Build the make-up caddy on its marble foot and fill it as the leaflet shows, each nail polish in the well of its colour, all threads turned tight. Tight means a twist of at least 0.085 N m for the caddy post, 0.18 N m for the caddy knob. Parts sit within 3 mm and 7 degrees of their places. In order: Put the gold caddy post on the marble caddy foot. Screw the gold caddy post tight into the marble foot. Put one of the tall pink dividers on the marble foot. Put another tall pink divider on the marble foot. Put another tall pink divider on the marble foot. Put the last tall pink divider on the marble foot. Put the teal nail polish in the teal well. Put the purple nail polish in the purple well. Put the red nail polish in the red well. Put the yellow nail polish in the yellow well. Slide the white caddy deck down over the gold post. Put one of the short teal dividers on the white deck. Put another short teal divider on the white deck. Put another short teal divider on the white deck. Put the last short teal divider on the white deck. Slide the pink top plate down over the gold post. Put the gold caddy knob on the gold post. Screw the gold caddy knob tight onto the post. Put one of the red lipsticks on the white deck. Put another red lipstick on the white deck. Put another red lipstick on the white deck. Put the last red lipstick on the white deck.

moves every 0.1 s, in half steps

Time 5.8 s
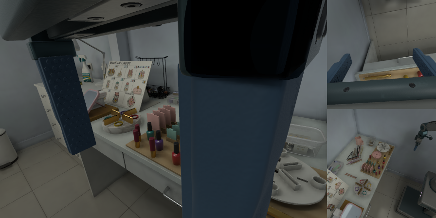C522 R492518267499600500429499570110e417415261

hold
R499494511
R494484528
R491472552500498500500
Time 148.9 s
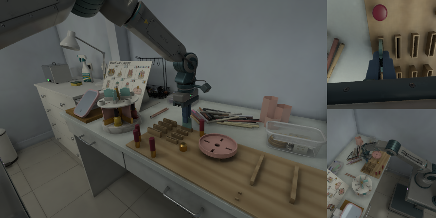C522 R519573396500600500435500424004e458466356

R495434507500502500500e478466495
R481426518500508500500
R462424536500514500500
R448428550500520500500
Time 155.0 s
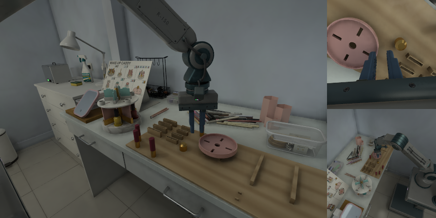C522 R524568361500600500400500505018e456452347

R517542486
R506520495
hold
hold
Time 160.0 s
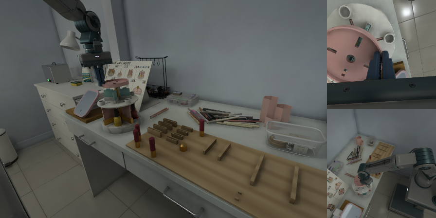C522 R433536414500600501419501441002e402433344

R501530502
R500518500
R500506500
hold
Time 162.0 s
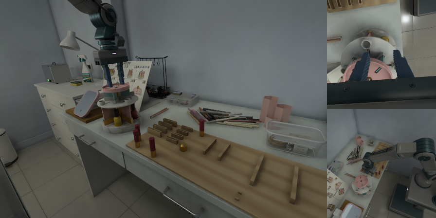C522 R452533402500600501431500428041e413428339

R589538445500474500500e548504502
R589542442500476500500
R588544443500476500500
R586546444499476498500
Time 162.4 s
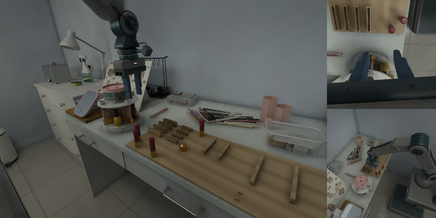C522 R471541390500600500445500416041e425429339

R586546444499476498500
R585548446500476500500
R585550446500476500500e567526502
R583552447500478500500e567530502
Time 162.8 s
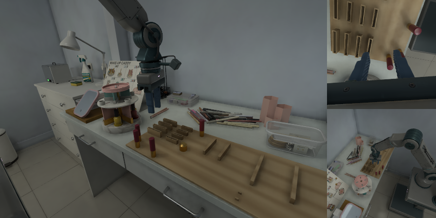C522 R492553377500600500463500407041e439434339

R580556450500478500500e570534500
R579562451502478499500
R570568453502480499500
R550564466500486500500
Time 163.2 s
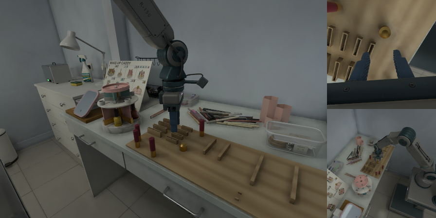C522 R506564367500600500477500403041e455442339

R530554480500492500500
R512530493
R503510497
hold
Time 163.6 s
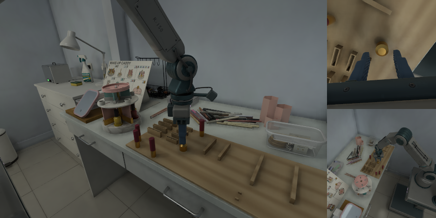C522 R512573364500600500482500402041e461447339

R500500500
R500502500
R500518500499500498500
R499534498
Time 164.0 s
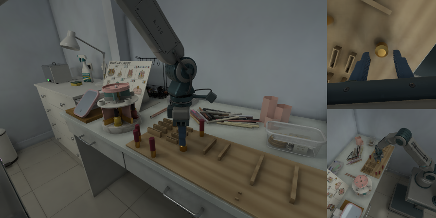C522 R512575364500600500482500402041e461448339

R500544500
R502540499
R500526500
hold
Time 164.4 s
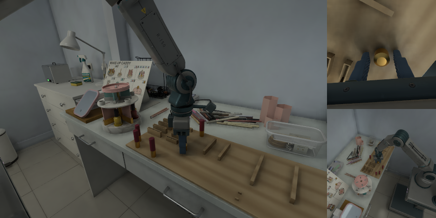C522 R512583364500600500482500402041e465453341

hold
hold
R500500500500498500460
R500500500500498500460
R500500500500500500460
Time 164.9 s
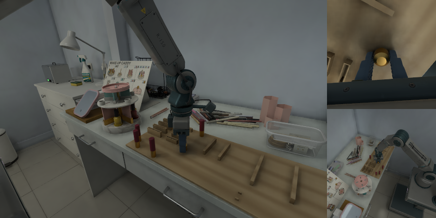C522 R512583364500600500483500401026e465453341

R500500500500500500490
R500496500500500500490e494500505
R500480500500500500490
R495458504500498500500
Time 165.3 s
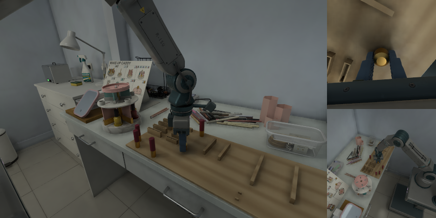C522 R512582364500600500483500402026e463452342

R481436515500492500500
R466424528500486500500
R452422542500478500500
R443426550500474500500
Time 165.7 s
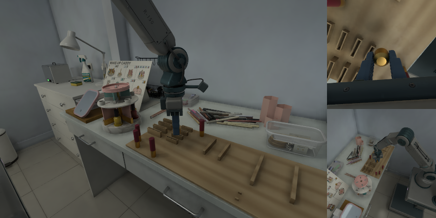C522 R505566369501600500493500400026e455442339

R436434555498472501500e439462501
R432438559498472501500
R432442562500470500500
R433444560500470500500
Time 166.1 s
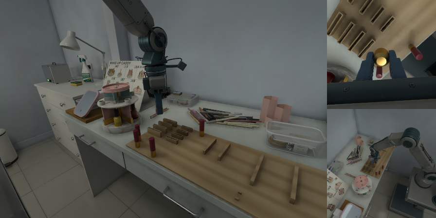C522 R491553381501600500514500401026e443435338

R430446560500468500500
R427448563500468500500
R429450561500468500500
R430450563500468500500e463492505
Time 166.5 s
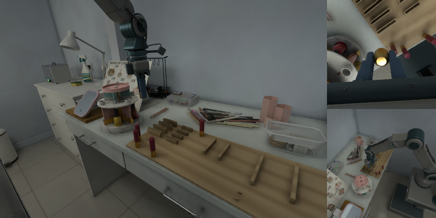C522 R476542394501600500537500407026e434431337

R428452564498468501500e464496506
R426452564500468503500e469498507
R427454563501468502500
R427458565500468500500
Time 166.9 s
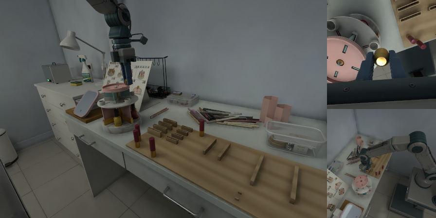C522 R463533406500600500555500417026e427430339

R425464567500468500500
R430472563500468500500
R444490549500474500500
R461508532500484500500
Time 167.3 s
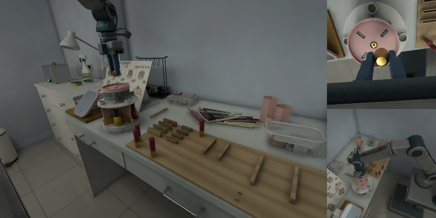C522 R447526421501600500574499433026e423433344

R481510515501492502500
hold
hold
R500500500
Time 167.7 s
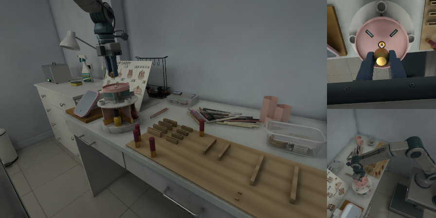C522 R445527423500600500577500436026e423434345

hold
hold
R502514499
R502528499
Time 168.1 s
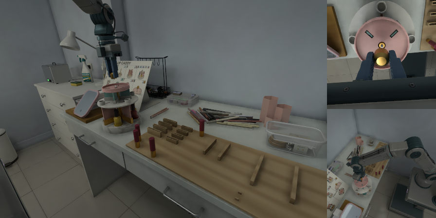C522 R445529423500600500577500436026e423434345

R503534500
R502532499
R502530499
R502524499e493508511
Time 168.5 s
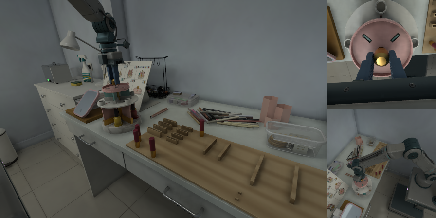C522 R445536423500600500577500436026e424436347

R500518500e492506509
R497514500e497504505
R500508500e500504503
Re501502502
R500504500
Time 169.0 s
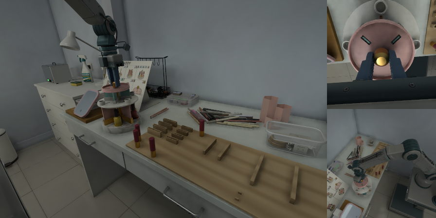C522 R445538423500600500577500436026e423437349

hold
R500504500500506500500
R500504500500526500500
R500504500500552500500
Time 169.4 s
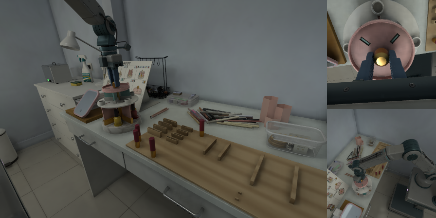C522 R445538423500600500568500427026e423437349

R500504500500584500500
R500504500500608500500
R500504500500620500500e462506511
R502504499501624502500
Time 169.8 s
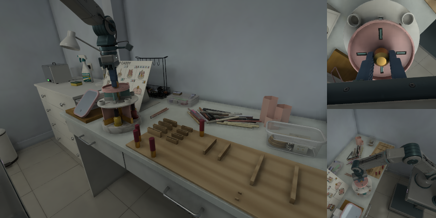C522 R445538423500600500497500400026e417438350

R502504499503624500500
R502504499502624499500
R500504497500624500500e460512512
R500504497500622500500
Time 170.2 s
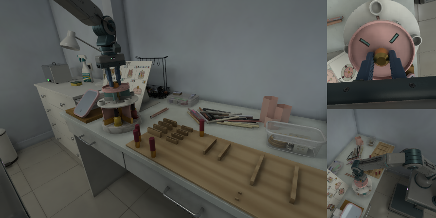C522 R445538423500600500420500440026e410440352

R500502497500622500500
R500502497501624502500e462516513
R500502497501624502500
R499502496500624500500
